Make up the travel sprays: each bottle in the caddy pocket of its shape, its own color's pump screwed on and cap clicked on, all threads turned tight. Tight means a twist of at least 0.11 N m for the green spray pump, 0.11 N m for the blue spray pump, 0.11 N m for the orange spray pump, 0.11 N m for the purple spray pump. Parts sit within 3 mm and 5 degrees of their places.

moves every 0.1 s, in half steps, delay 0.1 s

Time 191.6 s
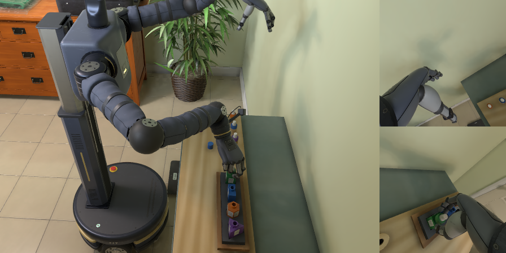C541 R541718440500600500565500424032t515523624i524571625m506571625r490540566l478539559e468646403 L565632544500600500400500503096t515512623i521394624m504394625r487393622l472396602e507632600

R498500500500410500500
R500500498500410500500
R500500498502416500500e448494479 Le500498500
R500500498502426500500
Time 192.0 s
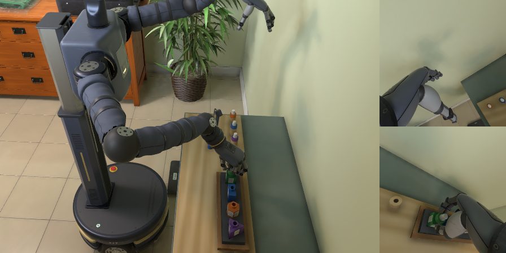C541 R541718440500600499599500483032t515523624i524571625m506571625r490540566l478539559e455645396 L565632544500600500400500503096t515512623i521394624m504394625r487393622l472396602e507632600

R502500498500432500500
R502500498500436500500
R502500498500440500500
R502500498500442500500
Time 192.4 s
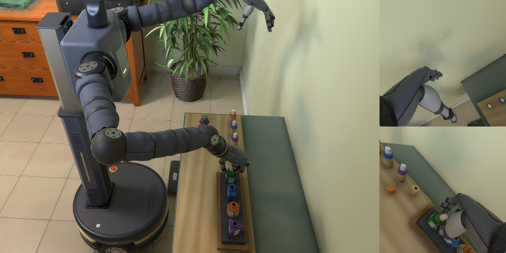C541 R541718440500600500594500533032t515523624i524571625m506571625r490540566l478539559e452644395 L565632544500600500400500503096t515512623i521394624m504394625r487393622l472396602e507632600

R502500500500440500500
R500500500500436500500e516526507 Le500498500
R500500500500432500500
R500500500500424500500
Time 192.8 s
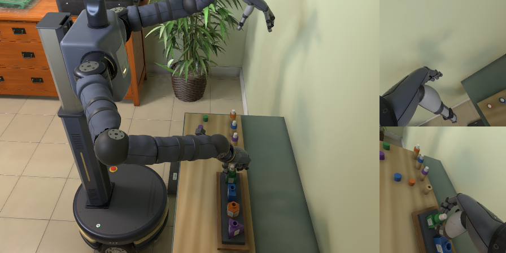C541 R541718439500600500569501572032t515523624i524571625m506571625r490540566l478539559e456648396 L565632544500600500400500503096t515512623i521394624m504394625r487393622l472396602e507631600

R500498502500414500500
R500500502500410500500
R500500502500414500500t500503500i500496500m500496500
R500500502500430500500t500504500i500495500m500495500
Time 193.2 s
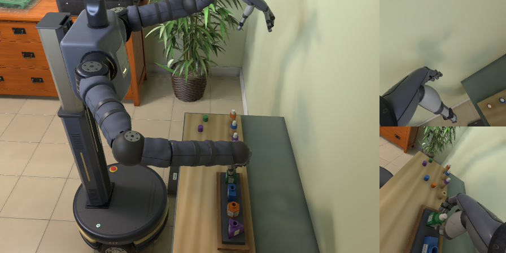C541 R541718439500600500520500598032t515523624i524571625m506571625r490540566l478539559e465652401 L565632544500600500400500503096t515512623i521394624m504394625r487393622l472396602e507631600

R500500500500452500500m500495500
R500498498500474500500t500503500i500496500m500496500
Rt500503500
Rt500505499i499497499m500497499
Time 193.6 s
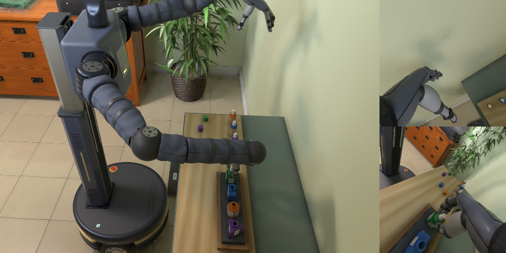C541 R542718439500600501481499598023t515527624i524566626m506565626r490540566l478539559e474654408 L565632544500600500400500503096t515512623i521394624m504394625r487393622l472396602e507631600

Rt501518495i498492497m500492496r500500498l501500498
R500500500498504500500t502525491i498488496m500488495r500500497
R500500500500518500500t502522493i499489497m500490496l501501497
R498500500500536500500i499488497m499490496r500500497
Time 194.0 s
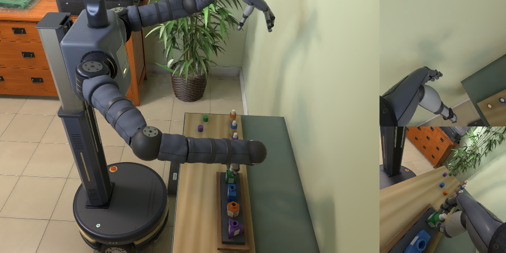C541 R542718439500600500484500599019t515530624i524565625m506563625r490540564l479539557e473654407 L565632544500600500400500503096t515512623i521394624m504394625r487393622l472396602e507631600

R498500498500560500500t502519494i498489497m499490496r500500497l501500498
R498500498500578498500t503517495i498491498m500491497l500500498e436482459
R498500498500586498500t503514496i498492498m500493498r500500497l500500498
R498500498500588500500t503512497i499493498m500494498l500500498
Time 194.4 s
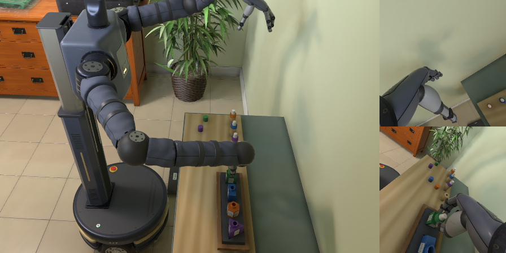C541 R541718439500600500532500595020t514529624i524565625m506563625r490540561l479540555e460651399 L565632544500600500400500503096t515512623i521394624m504394625r487393622l472396602e507631600

R498500498500580500500t502510497i499494498m500495498r500501497l500501498
R498502498500572500500t502508498i499495498m500496498l500501498
R498502498500568500500i499495499m500496499
R498500500500566500500r500501499l500501499
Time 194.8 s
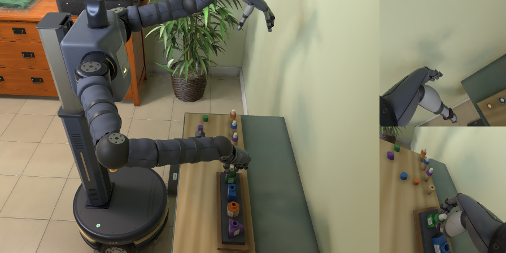C541 R541718439500600499579501561020t515529624i524565625m506563625r490541557l478541552e452648395 L565632544500600500400500503096t515512623i521394624m504394625r487393622l472396602e507631600

R498500500500564500500t502512497i499493498m500494498l500501499
R498502500500566500500
R498502500500570500500t502511497i499493498r499501499
R500502500500572500500m500495498
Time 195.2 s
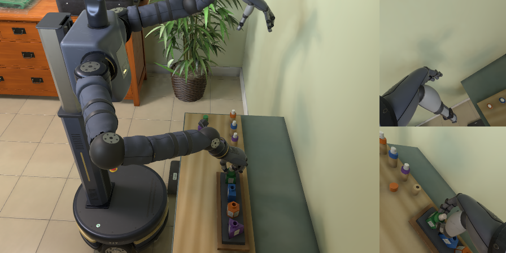C541 R541718439500600500599500516020t515529624i524565625m506563625r490542557l478542551e451648395 L565632544500600500400500503096t515512623i521394624m504394625r487393622l472396602e507631600

R500500500500580500500
R500500502500586500500
R500502502500590500500e564504529
R500500502500590500500
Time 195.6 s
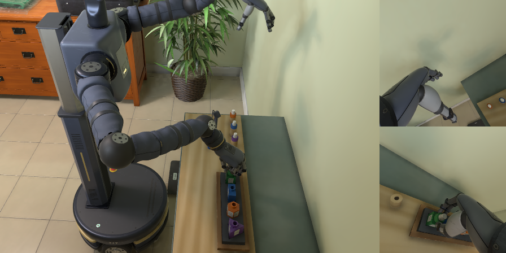C541 R541718439500600500590500456020t515529624i524565625m506563625r490542556l478542551e461650399 L565632544500600500400500503096t515512623i521394624m504394625r487393622l472396602e507631600

R498500502500590500500
R498502502500590502500e571510546
R500500502500588502500
R500500502500588502500
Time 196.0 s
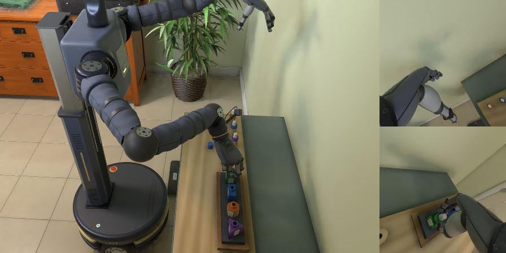C541 R541718439501600500542500409020t515529624i524565625m506563625r490542556l478542551e475652408 L565632544500600500400500503096t515512623i521394624m504394625r487393622l472396602e507632600

R500500502500590502500
R498500502500590502500t501510498i499495499m500496499e552502550
R498502502500588502500t501508498e547478547
R500500502500584502500m499497499e540466542
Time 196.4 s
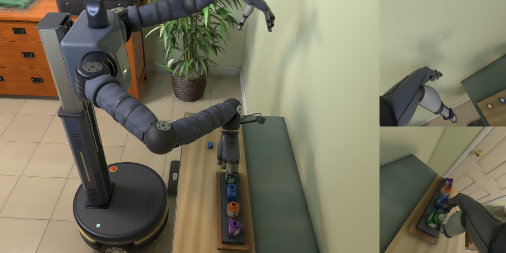C541 R541718440501600500475500403020t515529624i524565625m507563625r490542556l478542551e486652419 L565632544500600500400500503096t515512623i521394624m504394625r487393622l472396602e507631600

R500500502500570500500i499496499e530470534
R502500500500552500500t501506499i499497499m500498499e522478526
R502500500500530500500t500502500i500499500m501499500
R500500500500512500500t500499500i500501500m501501500e506490507
